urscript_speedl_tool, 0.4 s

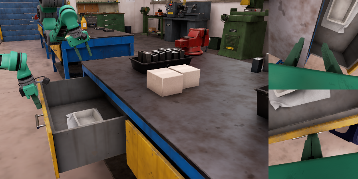R -451 448 925, 20 97 9, 43 0 -90, 0. L -279 267 1217, 27 96 13, -85 30 -43, 50. Base. Camera 603, 0 36 93, 100 1 0

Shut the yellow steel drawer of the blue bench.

speedl(in_tool([0.206, -0.002, 0.051, 0.01, 0.11, -0.01]), a=5) # right
rq_move(255) # right
speedl(in_tool([-0.028, -0.033, 0.007, -0.01, 0.00, 0.00]), a=5) # left
rq_move(132) # left
set_base([0.000, 0.000, 0.000])
